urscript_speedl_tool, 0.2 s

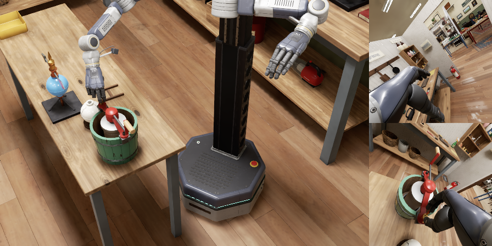R -389 1364 1537, 0 100 1, 19 1 -98, 18, tips 15 31 124, 23 63 125, 6 63 125, -10 40 66, -22 39 59. L 274 967 1198, -30 88 -36, 56 47 69, 96, tips 15 12 123, 21 -106 124, 4 -106 125, -13 -107 122, -28 -104 102. Base. Camera 1606, -2 71 71, 100 2 0

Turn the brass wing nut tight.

speedl(in_tool([0.000, -0.009, 0.001, 0.03, -0.02, -1.88]), a=5) # right
rq_move(209) # right
set_thumb([0.000, 0.000, 0.000]) # right
set_index([0.000, 0.000, 0.000]) # right
set_middle([0.000, 0.000, 0.000]) # right
set_ring([0.000, 0.000, 0.000]) # right
set_little([0.000, 0.000, 0.000]) # right
speedl(in_tool([0.000, 0.000, 0.000, 0.00, 0.00, 0.00]), a=5) # left
rq_move(0) # left
set_thumb([0.000, 0.000, 0.000]) # left
set_index([0.000, 0.000, 0.000]) # left
set_middle([0.000, 0.000, 0.000]) # left
set_ring([0.000, 0.000, 0.000]) # left
set_little([0.000, 0.000, 0.000]) # left
set_base([0.000, 0.000, 0.00])
